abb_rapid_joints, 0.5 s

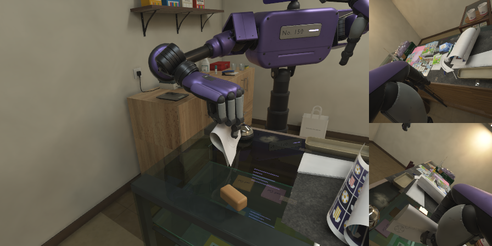R joints 32 73 -16 90 110 -63 -46, 748 -654 94, 19 18 -96, 67 69 27, 0, tips 27 61 217, 30 85 218, 11 79 110, -17 75 98, -39 73 89. L joints 109 10 -82 106 70 -99 92, 658 -78 264, 0 0 -100, -100 0 0, 168, tips 26 19 216, 37 -182 218, 7 -183 219, -22 -184 213, -49 -181 180. Torso joints 431. Camera 1369 -904 423, -91 12 -39, 17 98 -7
T_ROB_R: MoveAbsJ [31.8,73.4,-15.5,89.8,110.3,-63.1,-46.2], vmax, fine, tool0;
T_ROB_R: g_MoveTo 0.0;
T_ROB_R: Set_thumb [26.6,61.3,217.3];
T_ROB_R: Set_index [30.0,84.7,217.8];
T_ROB_R: Set_middle [11.5,78.8,109.5];
T_ROB_R: Set_ring [-17.2,75.1,98.0];
T_ROB_R: Set_little [-38.6,73.0,88.6];
T_ROB_L: MoveAbsJ [109.2,10.1,-81.8,105.6,70.0,-99.4,92.3], vmax, fine, tool0;
T_ROB_L: g_MoveTo 168.0;
T_ROB_L: Set_thumb [26.4,18.5,216.2];
T_ROB_L: Set_index [36.8,-182.5,218.3];
T_ROB_L: Set_middle [7.0,-183.0,219.2];
T_ROB_L: Set_ring [-21.9,-183.9,212.8];
T_ROB_L: Set_little [-49.0,-180.9,180.0];
Set_torso [431.5];

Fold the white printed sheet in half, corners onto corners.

T_ROB_R: MoveAbsJ [19.2,65.7,-3.7,88.4,122.0,-53.7,-59.6], vmax, fine, tool0;
T_ROB_R: Set_thumb [29.5,95.7,205.1];
T_ROB_R: Set_index [35.9,55.6,204.9];
T_ROB_R: Set_middle [11.6,78.4,110.0];
T_ROB_R: Set_ring [-17.5,75.5,97.8];
T_ROB_R: Set_little [-37.5,72.2,89.1];
T_ROB_L: MoveAbsJ [109.2,10.2,-81.8,105.7,70.1,-99.4,92.3], vmax, fine, tool0;
